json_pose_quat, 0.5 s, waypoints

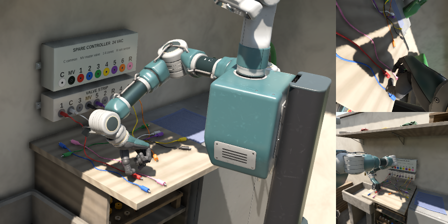R 389 -130 24, -37 7 -93, -17 -99 0, 10, tips 18 30 106, 18 65 108, 6 43 73, -10 41 63, -21 40 56. Base. Camera -255 1251 864, 35 -86 -38, -91 -41 9
{"arm": {"position": [0.389, -0.130, 0.024], "rotation": [0.017, -0.978, 0.082, 0.191], "gripper": 0.010, "thumb": [0.018, 0.030, 0.106], "index": [0.018, 0.065, 0.108], "middle": [0.006, 0.043, 0.073], "ring": [-0.010, 0.041, 0.063], "little": [-0.021, 0.040, 0.056]}, "base": [0.000, 0.000, 0.000]}

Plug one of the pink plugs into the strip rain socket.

{"arm": {"position": [0.409, -0.146, 0.036], "rotation": [0.013, -0.988, 0.082, 0.133], "gripper": 0.009, "thumb": [0.018, 0.029, 0.106], "middle": [0.006, 0.043, 0.074], "ring": [-0.010, 0.041, 0.066], "little": [-0.021, 0.040, 0.058]}}
